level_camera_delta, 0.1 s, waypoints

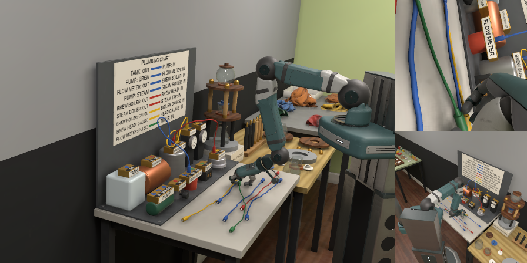R 230 773 1916, -15 85 51, -99 -12 -9, 14, tips 17 27 106, 17 67 108, 7 44 74. Base. Camera 777, 2 27 96, 100 -6 0

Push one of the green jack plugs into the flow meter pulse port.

R500502500501499500498t500502500i500497500m500500500 B500500500
